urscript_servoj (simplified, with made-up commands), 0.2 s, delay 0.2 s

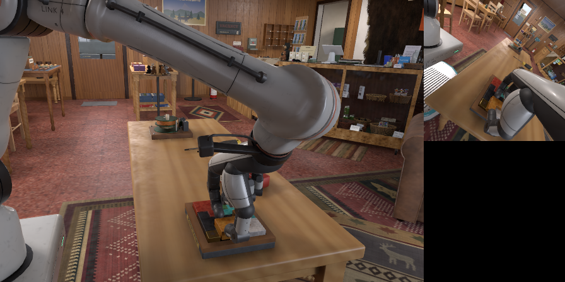R joints 32 22 90 -6 111 -163, 499 -161 35, -4 0 -100, -1 100 0, 20, tips 25 38 155, 24 95 157, 9 64 89, -15 61 80, -32 60 72. Torso joints 329. Base. Camera 307 -614 361, 32 90 -31, 95 -32 3
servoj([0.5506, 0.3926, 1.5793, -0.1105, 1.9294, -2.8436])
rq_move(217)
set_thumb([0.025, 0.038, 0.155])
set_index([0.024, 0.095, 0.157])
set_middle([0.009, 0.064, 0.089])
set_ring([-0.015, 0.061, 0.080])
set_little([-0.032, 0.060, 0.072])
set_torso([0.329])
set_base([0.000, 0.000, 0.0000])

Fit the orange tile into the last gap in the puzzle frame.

servoj([0.5503, 0.3923, 1.5834, -0.1077, 1.9245, -2.8432])
rq_move(213)
set_thumb([0.025, 0.036, 0.155])
set_index([0.024, 0.097, 0.157])
set_ring([-0.014, 0.061, 0.080])
set_little([-0.031, 0.060, 0.072])
set_base([0.000, 0.000, -0.0005])
